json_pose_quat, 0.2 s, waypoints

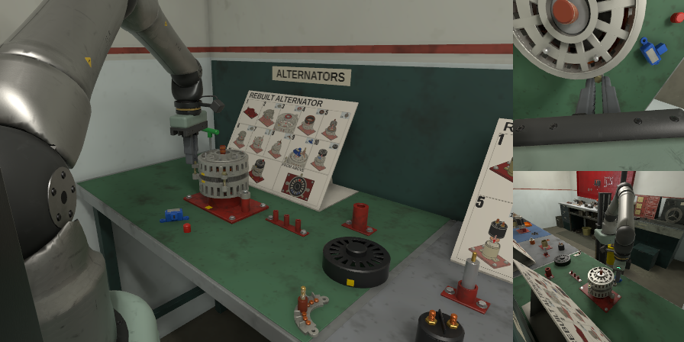R 655 -233 127, 0 0 -100, -79 62 0, 9. Base. Camera -272 -118 404, 90 -29 -32, -31 -95 -1
{"arm": {"position": [0.655, -0.233, 0.127], "rotation": [0.001, -0.438, 0.899, 0.002], "gripper": 0.009}, "base": [0.000, 0.000, 0.000]}

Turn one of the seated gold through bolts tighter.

{"arm": {"position": [0.656, -0.235, 0.128], "rotation": [0.001, -0.313, 0.950, 0.002], "gripper": 0.000}}
